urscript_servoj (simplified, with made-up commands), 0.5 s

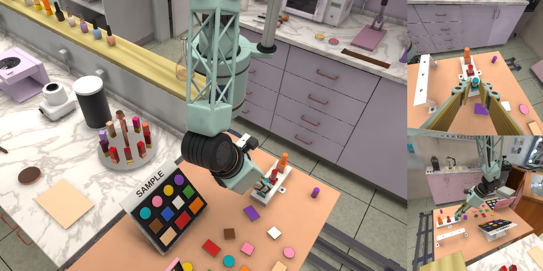R joints -4 46 104 35 58 -151, 674 211 87, -37 46 -81, 78 63 0, 27. Torso joints 149. Base. Camera 1231 105 854, -68 -9 -72, -15 99 1
servoj([-0.0701, 0.8037, 1.8209, 0.6156, 1.0081, -2.6433])
rq_move(216)
set_torso([0.149])
set_base([0.000, 0.000, 0.0000])

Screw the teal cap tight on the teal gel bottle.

servoj([-0.2098, 0.6733, 1.9539, 0.3868, 0.6768, -2.3654])
set_base([0.000, 0.000, -0.0004])
